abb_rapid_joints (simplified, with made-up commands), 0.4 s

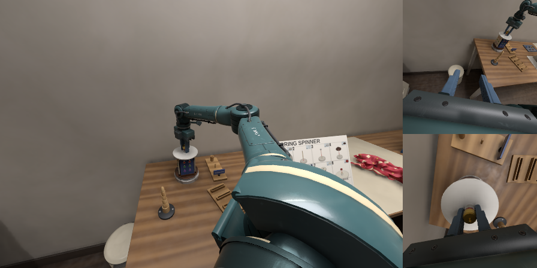R joints 102 64 -111 62 -80 83 99, 498 -537 1042, 0 0 -100, -98 22 0, 25. L joints 42 32 -8 118 -101 92 -10, 468 144 1200, 40 -72 -56, -87 -49 1, 45. Torso joints 479. Base. Head -56 26. Camera 80 -75 1438, 50 -74 -45, -83 -56 0
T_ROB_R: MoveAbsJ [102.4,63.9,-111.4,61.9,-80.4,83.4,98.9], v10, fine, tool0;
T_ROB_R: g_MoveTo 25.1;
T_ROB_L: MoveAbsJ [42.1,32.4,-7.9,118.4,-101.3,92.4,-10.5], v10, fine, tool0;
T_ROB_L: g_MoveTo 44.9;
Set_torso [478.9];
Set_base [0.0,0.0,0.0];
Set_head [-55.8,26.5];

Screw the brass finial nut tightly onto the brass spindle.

T_ROB_R: MoveAbsJ [101.9,64.0,-111.1,62.0,-80.7,83.1,132.0], v10, fine, tool0;
T_ROB_R: g_MoveTo 0.3;
T_ROB_L: MoveAbsJ [42.2,32.4,-8.0,118.4,-101.4,92.4,-10.4], v10, fine, tool0;
Set_base [-0.1,-0.1,0.0];
